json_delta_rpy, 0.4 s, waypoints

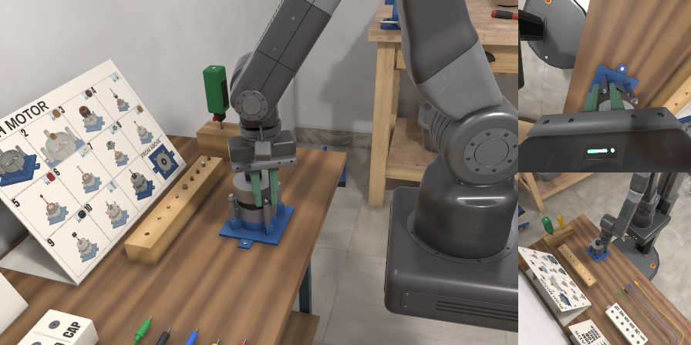R 391 0 94, 0 0 -100, 92 40 0, 17. Camera 178 674 579, 27 -81 -52, -96 -27 -7

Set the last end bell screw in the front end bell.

{"arm": {"position": {"x": -5.3, "y": 7.7, "z": 29.0}, "rotation": {"roll": 0.0, "pitch": 0.0, "yaw": -0.3}, "grip": 0.14}}
